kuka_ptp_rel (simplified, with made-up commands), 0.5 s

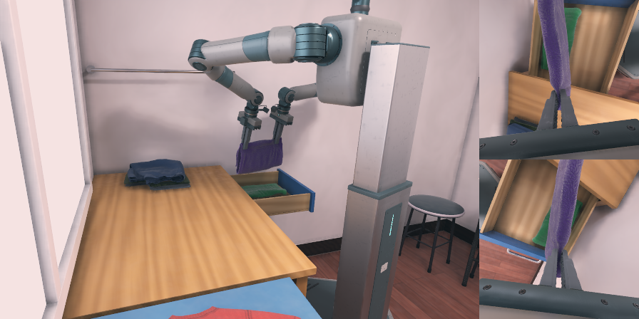R joints 66 33 -93 113 51 -82 -6, 555 -118 947, 24 0 -97, 97 0 24, 9. L joints 87 24 -122 112 57 -62 11, 557 100 946, 25 0 -97, -97 0 -25, 8. Torso joints 896. Base. Camera -655 1090 1335, 75 -60 -28, -62 -79 3

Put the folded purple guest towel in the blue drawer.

R: PTP_REL {A1 0.01, A2 -0.05, A3 0.00, A4 -0.06, A5 0.02, A6 -0.02, A7 -0.01}
R: GRIP(5.7)
L: PTP_REL {A1 -0.01, A2 0.04, A3 -0.01, A4 -0.02, A5 0.00, A6 0.05, A7 -0.05}
L: GRIP(4.3)
SET_base({forward 0.0, left -0.3, turn_left -3.93})
